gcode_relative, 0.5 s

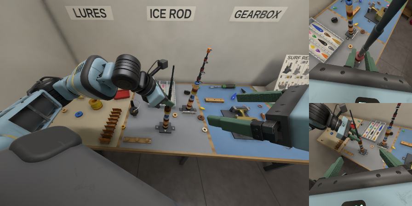R 414 -50 332, 38 68 -63, 87 -49 0, 110. L 496 113 210, 49 -47 -73, -71 -70 -2, 27. Base. Head 26 46. Camera 202 35 506, 63 30 -72, 44 -90 0

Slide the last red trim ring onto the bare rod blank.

T2 G91 G1 X-0.1 Y0.9 Z-20.6 A0.0 B0.0 C0.0 S22.8
